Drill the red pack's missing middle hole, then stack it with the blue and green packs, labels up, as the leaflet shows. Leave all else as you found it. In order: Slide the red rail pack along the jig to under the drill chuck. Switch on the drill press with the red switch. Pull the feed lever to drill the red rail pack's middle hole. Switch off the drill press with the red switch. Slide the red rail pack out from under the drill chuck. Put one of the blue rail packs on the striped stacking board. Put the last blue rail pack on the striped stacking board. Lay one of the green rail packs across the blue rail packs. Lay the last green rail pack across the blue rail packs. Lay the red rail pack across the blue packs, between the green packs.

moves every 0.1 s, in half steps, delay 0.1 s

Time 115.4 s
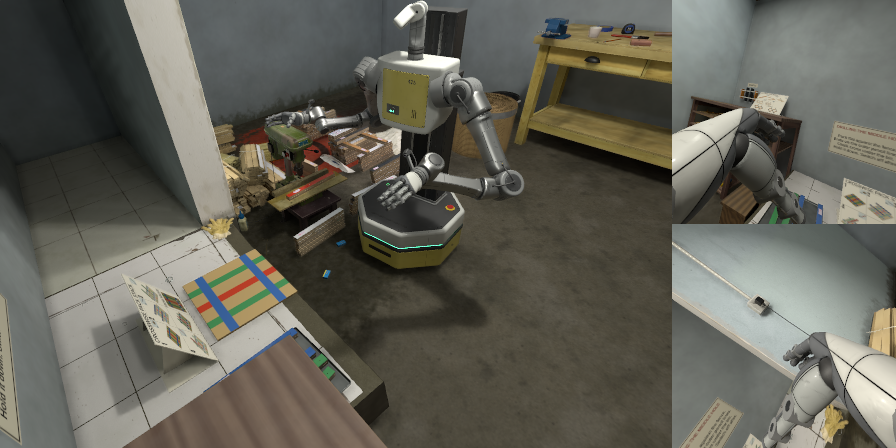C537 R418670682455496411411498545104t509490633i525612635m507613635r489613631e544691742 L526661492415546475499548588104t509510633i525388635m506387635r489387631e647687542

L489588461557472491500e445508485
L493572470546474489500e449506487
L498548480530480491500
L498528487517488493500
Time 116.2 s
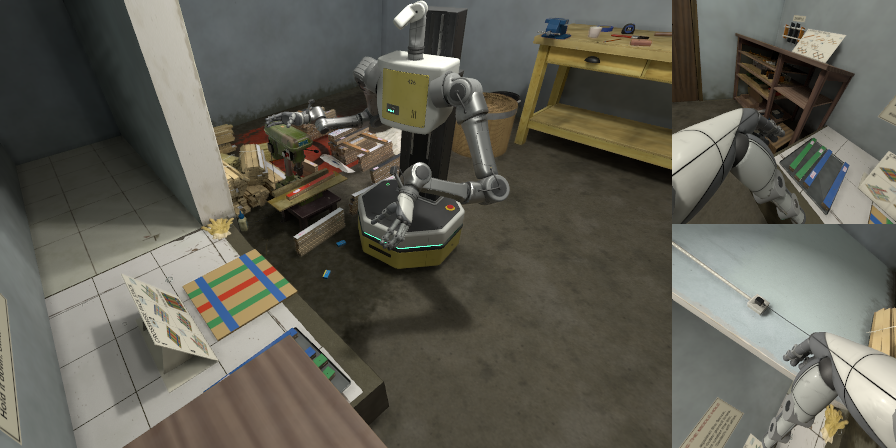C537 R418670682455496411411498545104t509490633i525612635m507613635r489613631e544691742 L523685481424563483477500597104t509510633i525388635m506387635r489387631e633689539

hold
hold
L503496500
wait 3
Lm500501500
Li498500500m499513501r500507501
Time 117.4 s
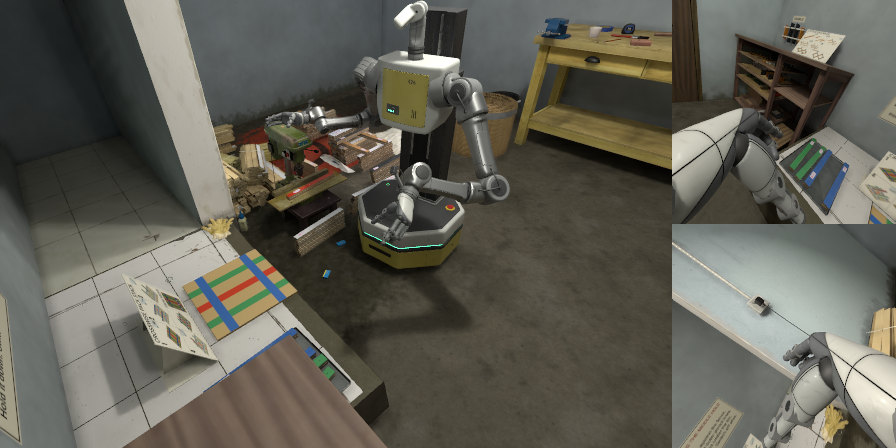C537 R418670682455496411411498545104t509490633i525612635m507613635r489613631e544691742 L524685481424563483478500597079t509510633i519388635m505441611r489441616e633689539

Lm501506484r501507473
Lm501502493r501501493
Lm500500495r501500496
hold
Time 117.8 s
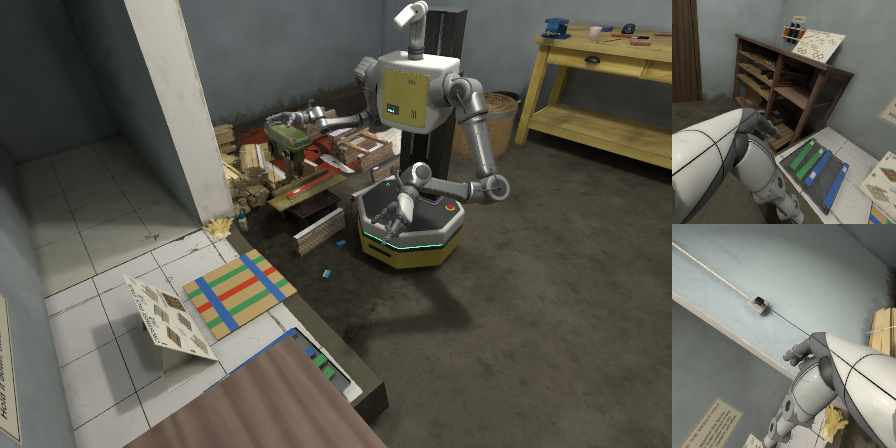C537 R418670682455496411411498545104t509490633i525612635m507613635r489613631e544691742 L524685481424563483478500597073t509510633i517388634m507453583r489457576e633689539

hold
hold
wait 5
B500501497
B500502491
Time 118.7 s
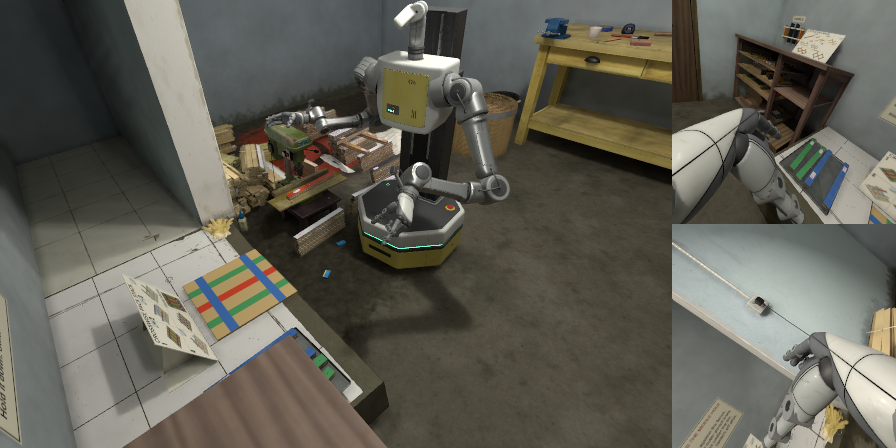C537 R418670683455496411411498545104t509490633i525612635m507613635r489613631e544691742 L524685481424563483478500597073t509510633i517388634m506453580r490456572e633689539

B500504483
B501506475
B501508469
B501509462
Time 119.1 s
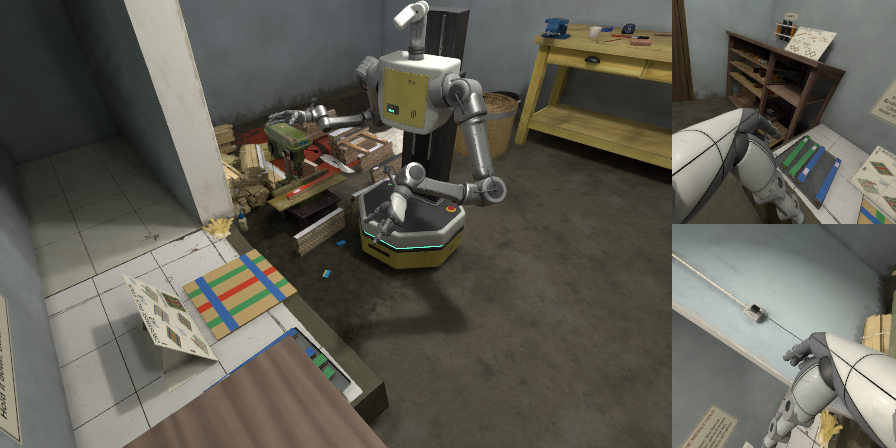C537 R421670690451496413413498549104t509490633i525612635m507613635r489613631e549691742 L515685483423563487483500599073t509510633i517388634m506453580r490456572e629689536

B501511456
B501512449
B502514443
B502515438
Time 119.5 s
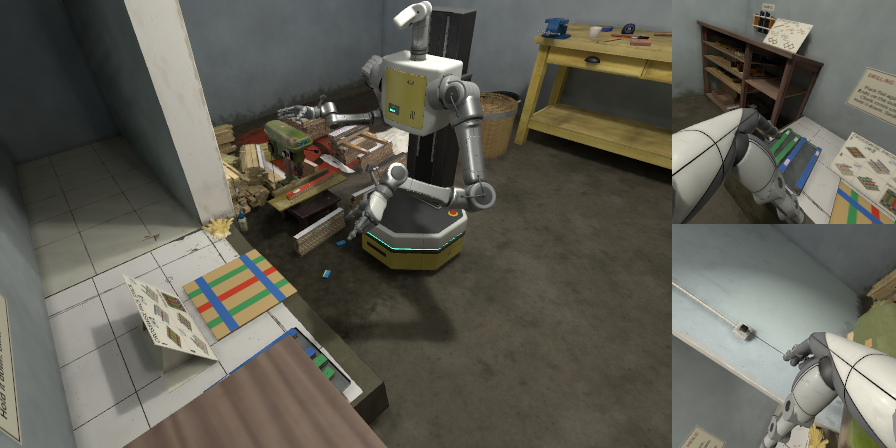C537 R430670708440496420420498560104t509490633i525612635m507613635r489613631e563691742 L497685490422563497496500600073t509510633i517388634m506453580r490456572e617689528

B502516433
B502517428
B502518424
B503519420
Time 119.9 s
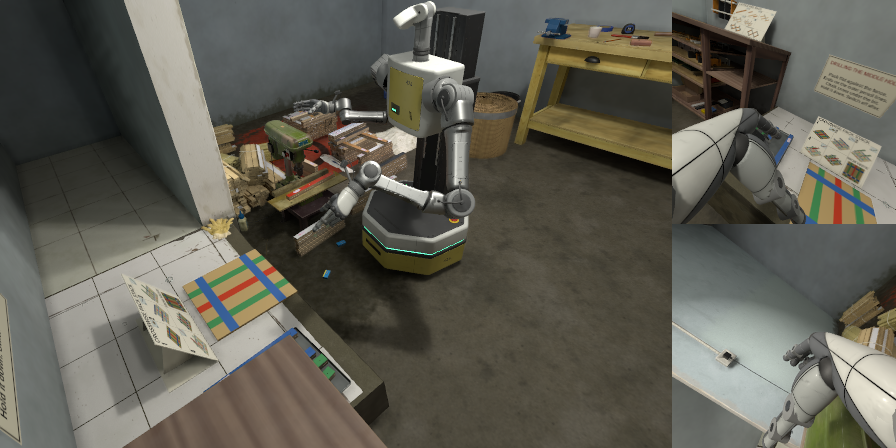C537 R448670731425496434434498575104t509490633i525612635m507613635r489613631e584691739 L471685505423563512516500599073t509510633i517388634m506453580r490456572e597689519

B503520417
B503521414
B503521413
B503521411
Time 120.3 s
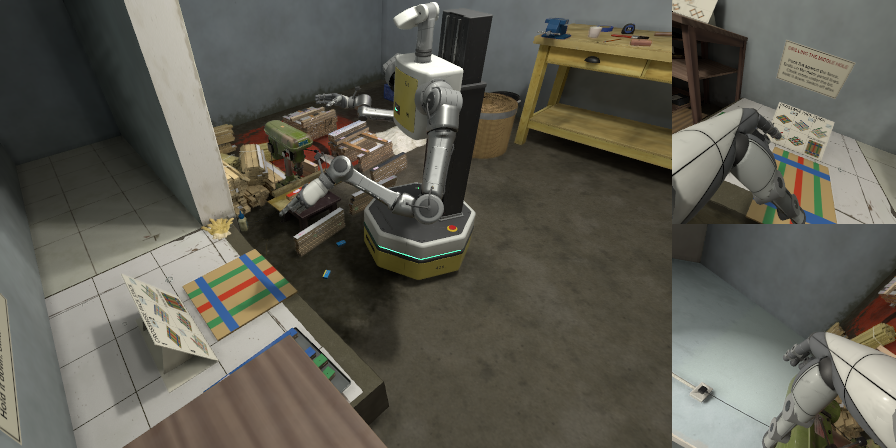C537 R475670754412496453453498588104t509490633i525612635m507613635r489613631e609691730 L443685529428563530539500592073t509510633i517388634m506453580r490456572e570689513

B503521410
B503522410
B503522411
B503521412
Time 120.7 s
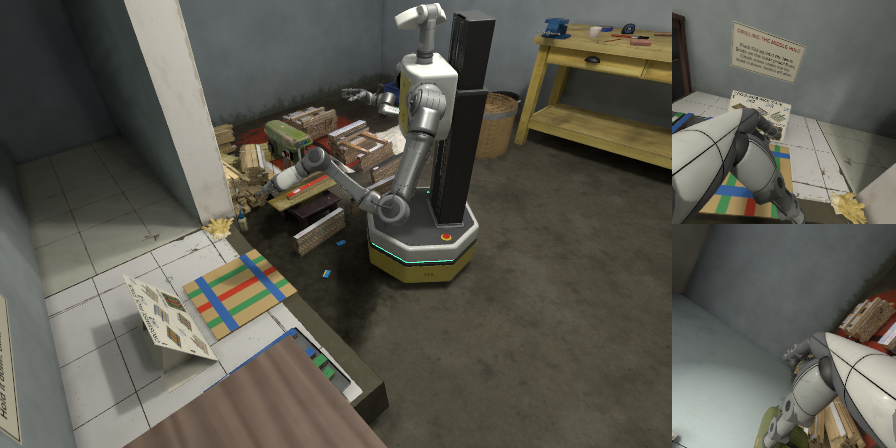C537 R509670771403496477477498597104t509490633i525612635m507613635r489613631e633691714 L422685561438563547561500579073t509510633i517388634m506453580r490456572e540689513

B503520413
B503520415
B503520418
B503519422
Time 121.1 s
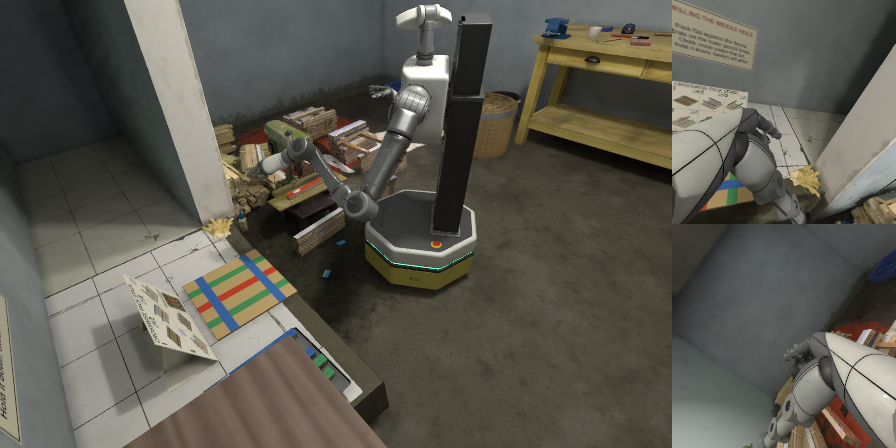C537 R546670779400496502502498600104t509490633i525612635m507613635r489613631e651691693 L409685597452563561578500562073t509510633i517388634m506453580r490456572e512689522

B502518425
B502517429
B502516435
B502515440
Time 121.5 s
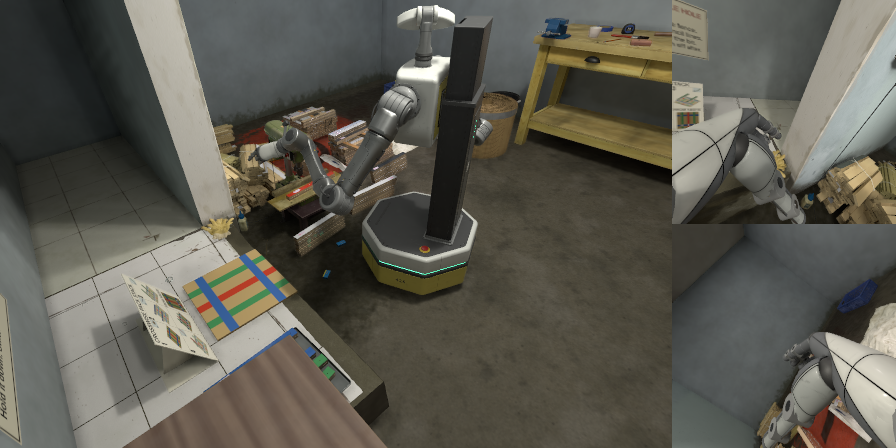C537 R577670778403496523523498597104t509490633i525612635m507613635r489613631e663691671 L405685629466563570590500544073t509510633i517388634m506453580r490456572e490689534

B502513445
B501511451
B501510458
B501509465
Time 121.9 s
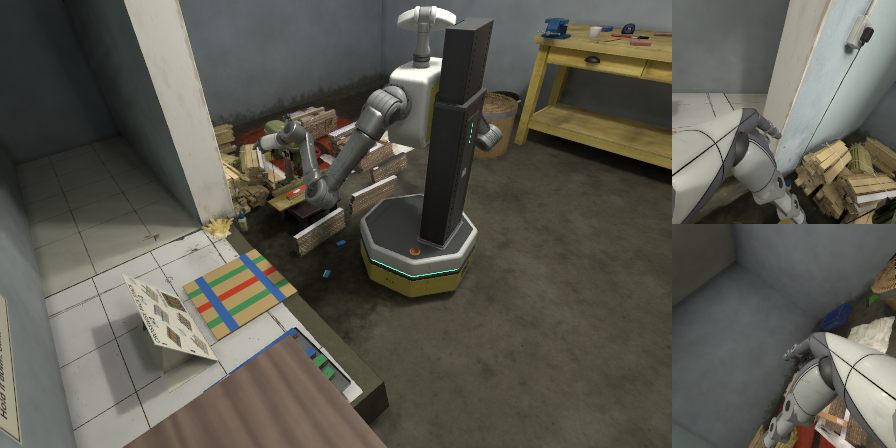C537 R599670774407496537537498593104t509490633i525612635m507613635r489613631e668691654 L407685652477563574595500530073t509510633i517388634m506453580r490456572e475689546

B501507471
B500505478
B500504485
hold
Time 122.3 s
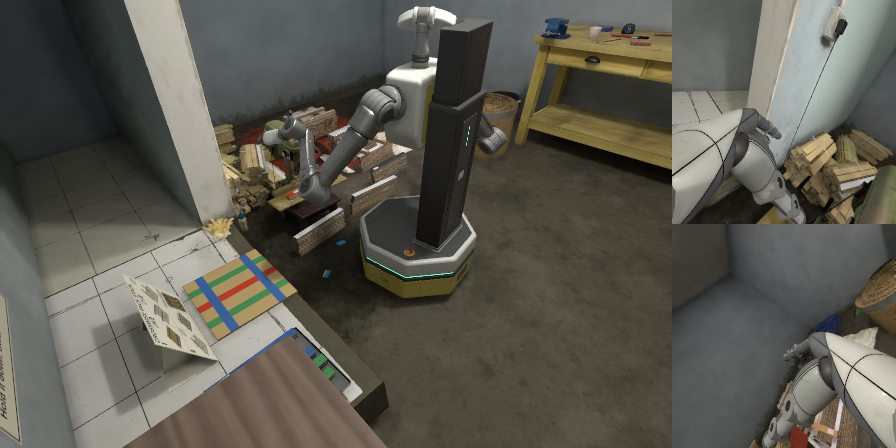C537 R610670770410496544544498590104t509490633i525612635m507613635r489613631e670691644 L409685664482563576597500523073t509510633i517388634m506453580r490456572e468689554

hold
hold
hold
hold
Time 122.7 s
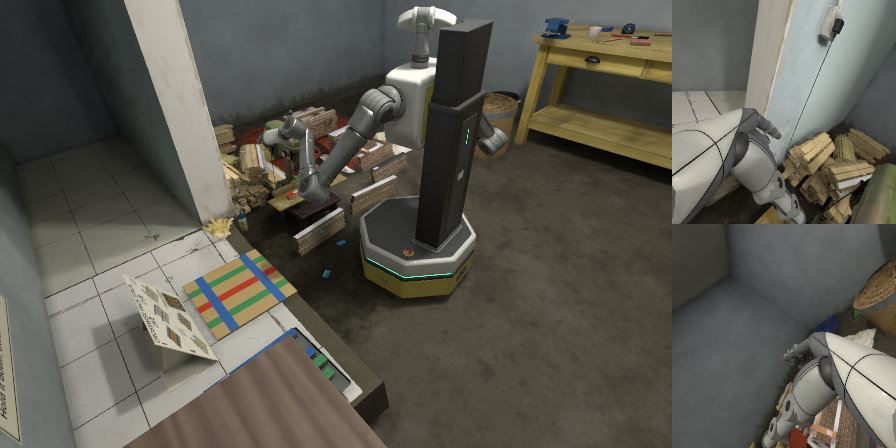C537 R611670769411496545545498589104t509490633i525612635m507613635r489613631e670691643 L409685664483563576598500522073t509510633i517388634m506453580r490456572e467689554

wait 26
R492496503500498500500
R482494506502496499500
R464492511502492496500
R444490515501488494500
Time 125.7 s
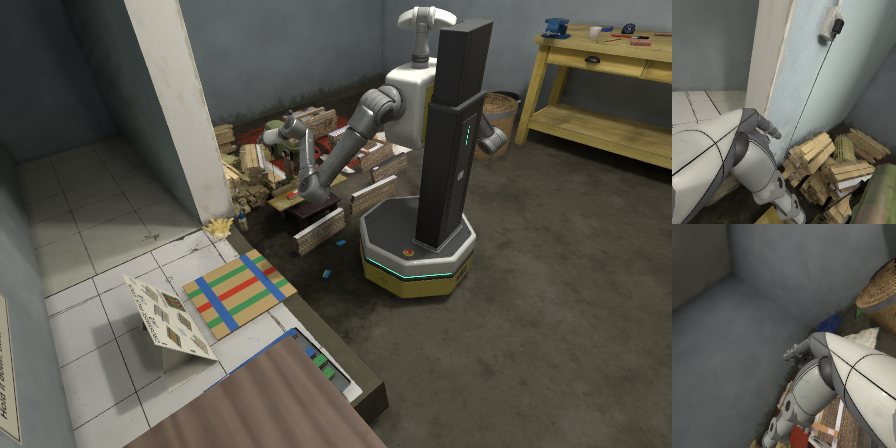C537 R609670770410496543543498590104t509490633i525612635m507613635r489613631e670691645 L409685664483563576598500522073t509510633i517388634m506453580r490456572e467689554

R419484521501482492500
R401482524502478489500
R384480524504476485500
R375480521504474482500
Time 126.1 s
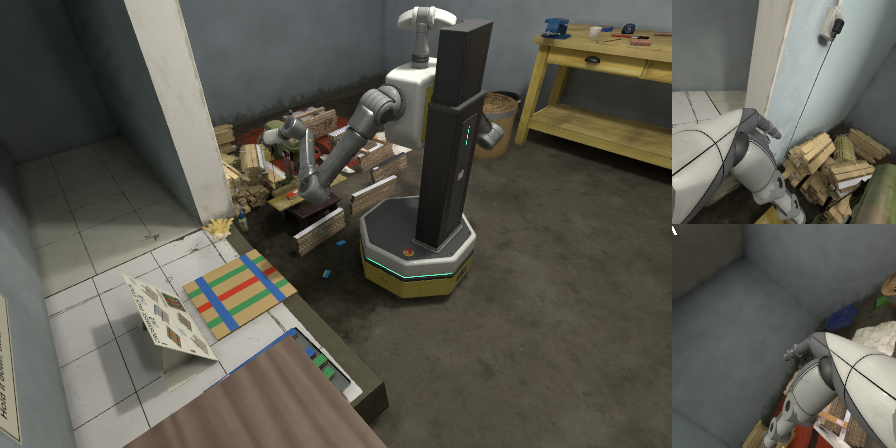C537 R591667774405502531531494595104t509490633i525612635m507613635r489613631e672691659 L409685664483563576598500522073t509510633i517388634m506453580r490456572e467689554

R367482514505476479500e497482630
R367486509503478476500e488476631
R366490505503480473500
R365496500503482470500
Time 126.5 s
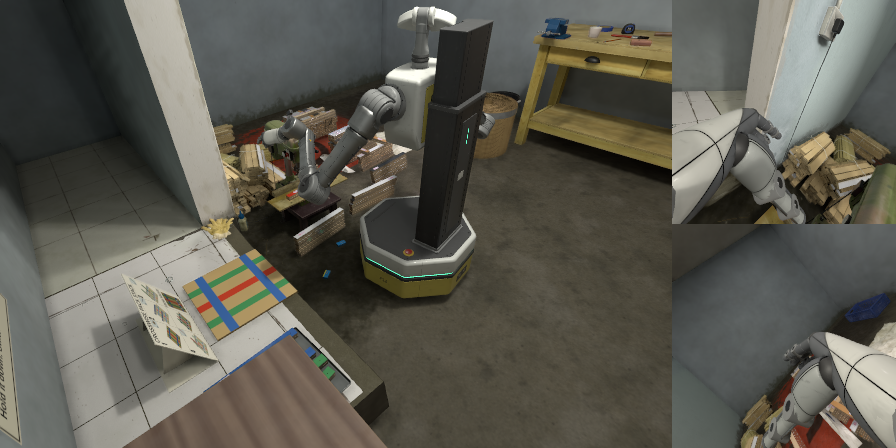C537 R563665777402516515513488598104t509490633i525612635m507613635r489613631e670689684 L409685665483563576598500522073t509510633i517388634m506453580r490456572e467689554

R365506493502486469500
R364514489501490467500e430478619
R368524481498494467500
R374530472497498468500
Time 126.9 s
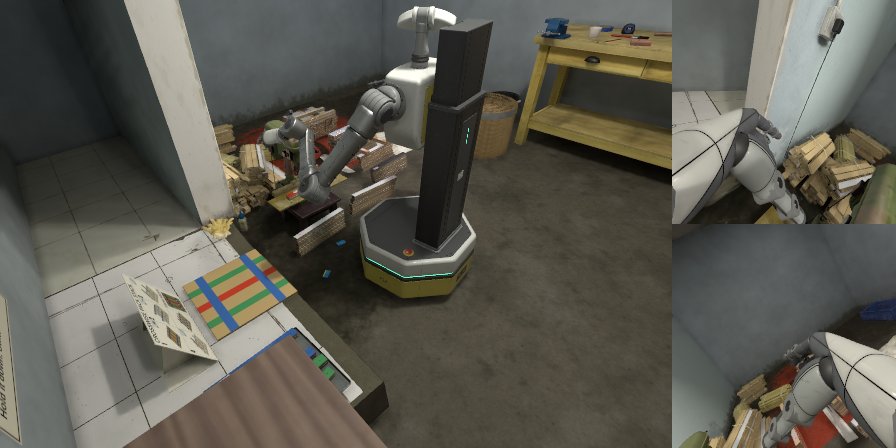C537 R536668776407536507502485599104t509490633i525612635m507613635r489613631e659685708 L409685665483563576598500522073t509510633i517388634m506453580r490456572e467689554

R378534457493500470500
R382536444491500474500e380516552
R388532430489500478500e380518534
R396526420489498481500e381520519
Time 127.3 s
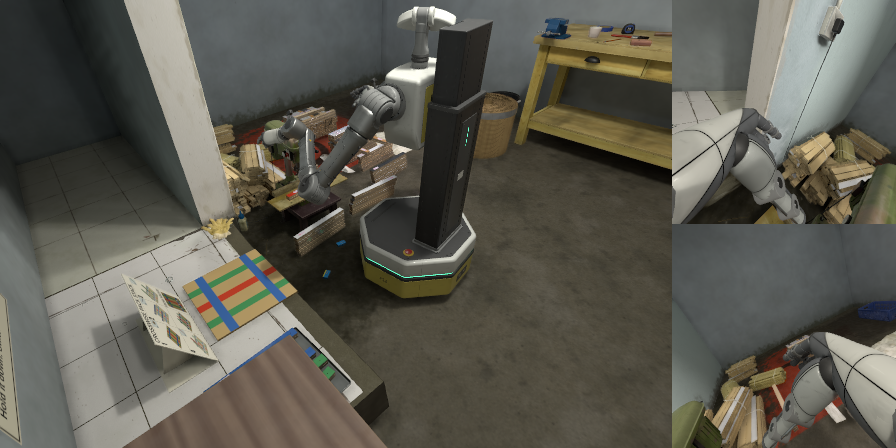C537 R511676767416554505500490600104t509490633i525612635m506613635r489613631e636687722 L409685665483563576598500522073t509510633i517388634m506453580r490456572e467689554

R408518416490496485500e389518506
R420512419491494487500e401516499
R437506429493494490500e418510495
R451502442495496493500e437506494
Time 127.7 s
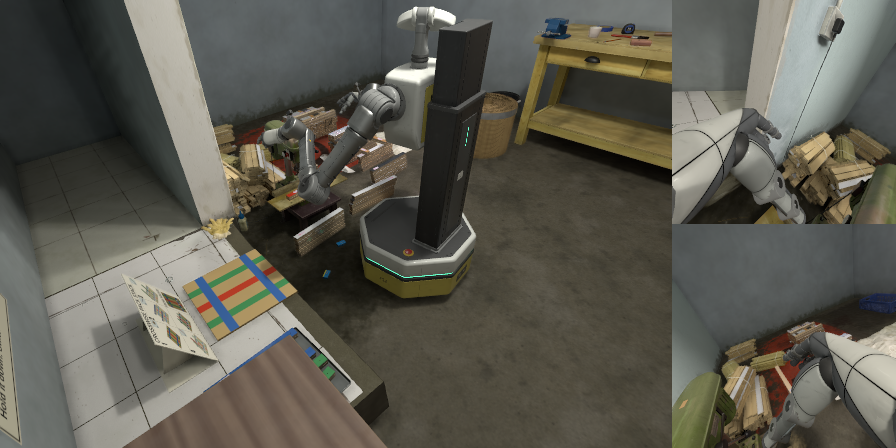C537 R493681750422562499497498600104t509490633i525612635m507613635r489613631e614691724 L409685664483563576598500522073t509510633i517388634m506453580r490456572e467689554

R469500460497496495500
R483498476
R493498487
R499498496
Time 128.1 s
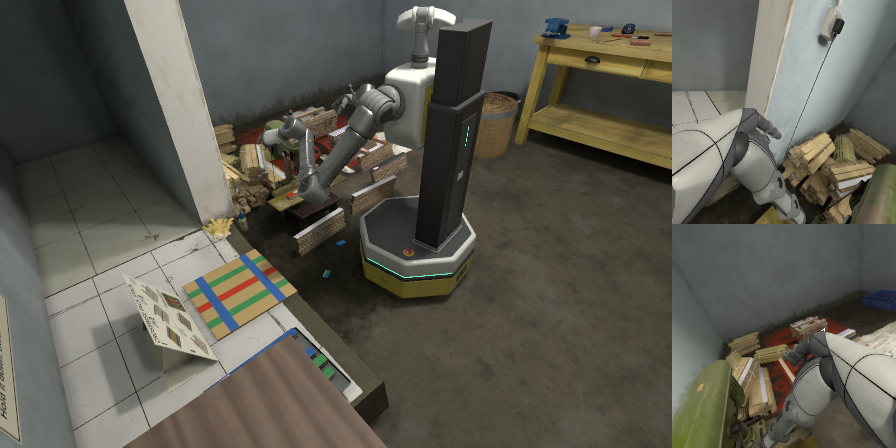C537 R487681742424564496495500600104t509490633i525612635m507613635r489613631e604692723 L409685664483563576598500522073t509510633i517388634m506453580r490456572e467689554

hold
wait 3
R503496500
hold
hold
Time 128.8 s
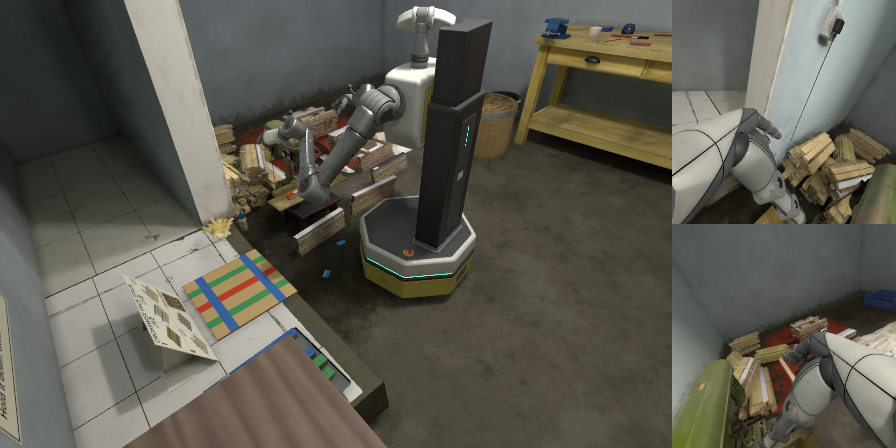C537 R487681742423564496494500600104t509490633i525612635m507613635r489613631e604692723 L409685664483563576598500522073t509510633i517388634m506453580r490456572e467689554

R502498499
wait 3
Ri498500500m499490500r500496501
Ri495500500m498463491r499475498
Ri493500500m499441467r499439478
Ri494500499m501450450r500437450
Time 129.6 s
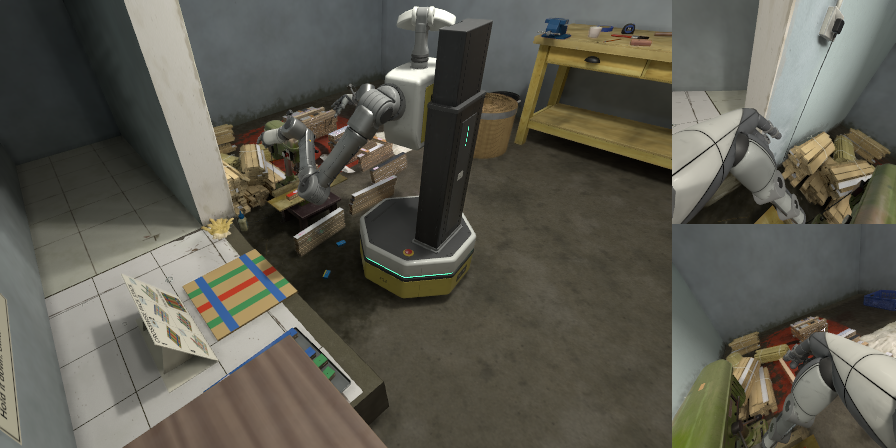C537 R487681742423564496494500600099t509490633i523612635m505598634r488605632e604692723 L409685664483563576598500522073t509510633i517388634m506453580r490456572e467689554

Rm501474460r502461445
Rm501493481r502490463
Rm501498493r501499489
Rm500499495r500501496
